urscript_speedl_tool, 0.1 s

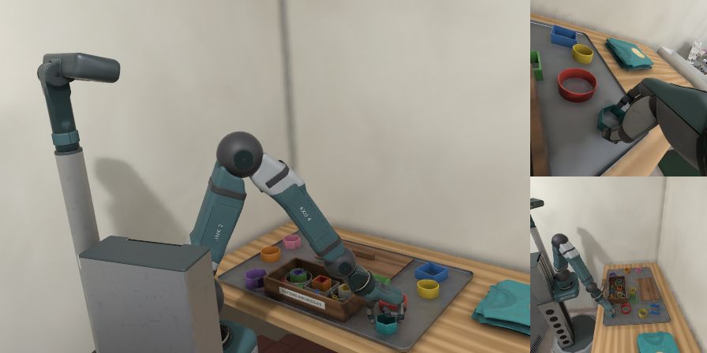R 250 744 1122, 2 97 24, 100 0 -9, 31, tips 15 15 125, 15 78 126, 6 43 74. Camera 780, -2 29 96, 100 8 0

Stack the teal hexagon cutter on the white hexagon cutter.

speedl(in_tool([0.000, 0.000, 0.000, 0.00, 0.00, 0.00]), a=5)
rq_move(214)
set_thumb([-0.001, 0.018, 0.001])
set_index([0.000, -0.011, 0.000])
set_middle([0.000, 0.000, -0.020])
